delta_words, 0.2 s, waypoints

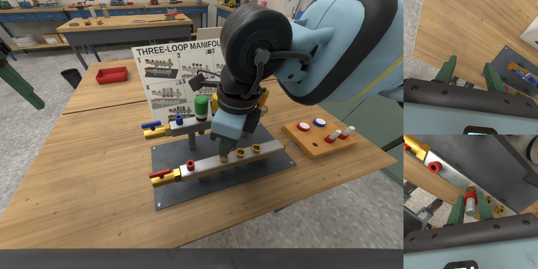R 56 259 191, -2 100 0, 40 1 92, 25. L -329 144 188, 0 100 0, 82 0 57, 56. Base. Head 0 49. Camera 407, 0 75 66, 100 0 0

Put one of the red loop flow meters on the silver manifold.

R right 2 down 5 away 1 tipaway 0 close 25 L right 0 B500500500
